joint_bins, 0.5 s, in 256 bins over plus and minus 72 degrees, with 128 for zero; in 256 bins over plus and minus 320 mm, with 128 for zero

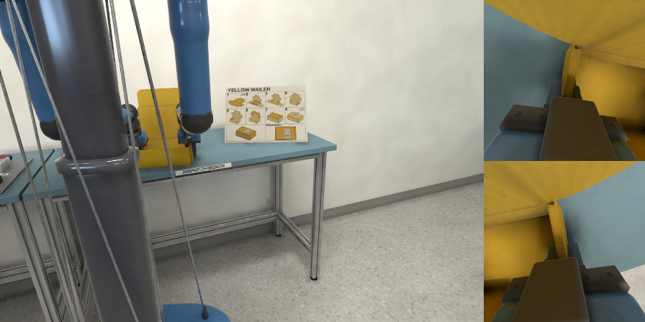R joints -16 -1 92 -4 -73 12, 487 -116 872, 32 2 -95, 7 -100 0, 16. L joints -19 -2 93 -7 -74 23, 475 111 871, 32 2 -95, 7 -100 0, 15. Torso joints 811. Base. Camera -806 -338 1302, 94 0 -34, -1 -100 -4

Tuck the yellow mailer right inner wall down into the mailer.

129 127 132 128 126 127 15 128 128 128 128 128 128 33 128 128 128 128
